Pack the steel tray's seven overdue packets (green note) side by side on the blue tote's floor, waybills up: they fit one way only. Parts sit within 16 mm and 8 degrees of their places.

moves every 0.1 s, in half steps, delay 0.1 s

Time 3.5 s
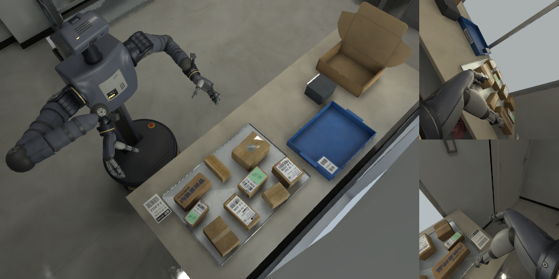C561 R409775379561575475462500407096t515488623i521606624m504606625r487607622l472604602e326737367 L483802473496503400404472503096t515512623i521394624m504394625r487393622l472396602e424822587

hold
R500494500 L500494500
R500482500e500482500 L500482500e500482500
R500464500e500464500 L500464500e500464500
R500452500e500454500 L500452500e502456499
R498448501e498454501 L498448501e504456499
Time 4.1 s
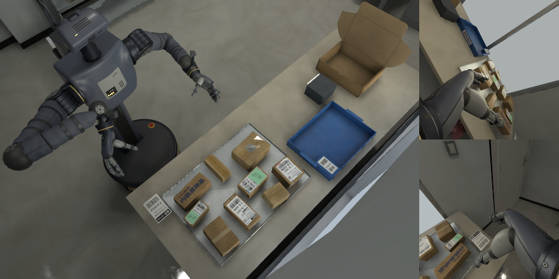C561 R409769379561575475462500407096t515488623i521606624m504606625r487607622l472604602e326733368 L483796473496503400404472503096t515512623i521394624m504394625r487393622l472396602e424818587

R500454500e498458501 L500454500e503458500
R500460500e500460500 L500460500e500460500
R500462500e500460500 L500462500e500460500
R500468500e502464499 L500468500e496462501
R500482500e503474497 L500482500e493470501
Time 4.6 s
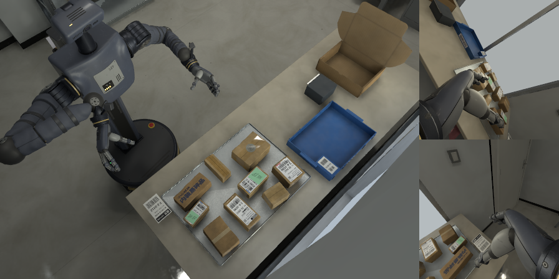C561 R409756379561575475462500407096t515488623i521606624m504606625r487607622l472604602e326720368 L483783473496503400404472503096t515512623i521394624m504394625r487393622l472396602e425805587

hold
hold
hold
hold
hold
B500500503
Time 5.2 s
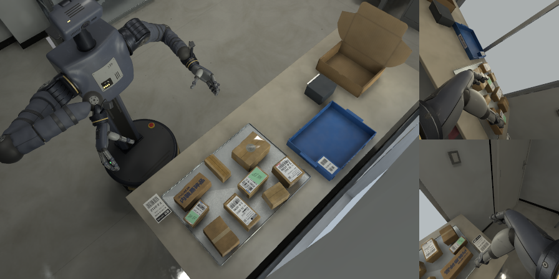C561 R409756379561575475462500407096t515488623i521606624m504606625r487607622l472604602e326718367 L483783473496503400404472503096t515512623i521394624m504394625r487393622l472396602e424803587

B500500509
B499500519
B499500528
L500500503 B499500537
B498500544
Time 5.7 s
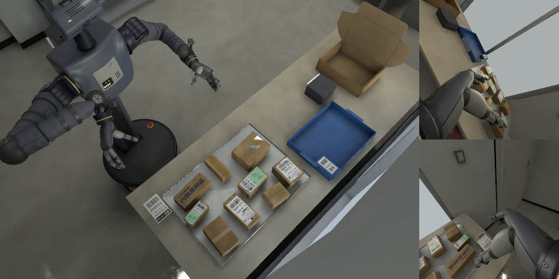C561 R415756382563575478467500406096t515488623i521606624m504606625r487607622l472604602e332718366 L484783480501503400404472498096t515512623i521394624m504394625r487393622l472396602e419803591

R501500502 L501500502 B498500551
L499498503 B498500557
R501498502 B498500564
B497500569
B497500573
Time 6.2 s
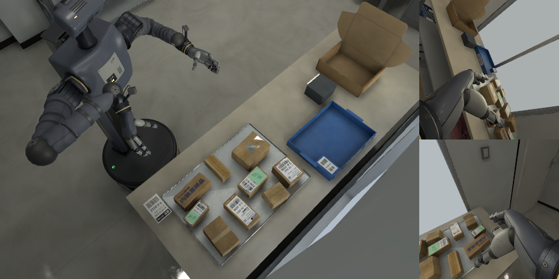C561 R436756397566575491486500401096t515488623i521606624m504606625r487607622l472604602e358718365 L484783507521503402406472479096t515512623i521394624m504394625r487393622l472396602e399803603

B497500577
L498500501 B497500580
R501500502 B497500582
B497500582
R500500500 B497500582
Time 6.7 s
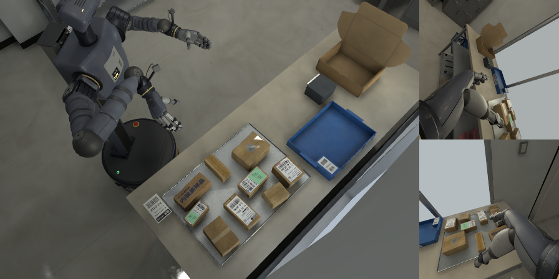C561 R461756425565575511516500401096t515488623i521606624m504606625r487607622l472604602e396718372 L475783544548503412416472453096t515512623i521394624m504394625r487393622l472396602e365803611

B497500581
B497500579
L500500500 B497500576
B497500572
B497500567
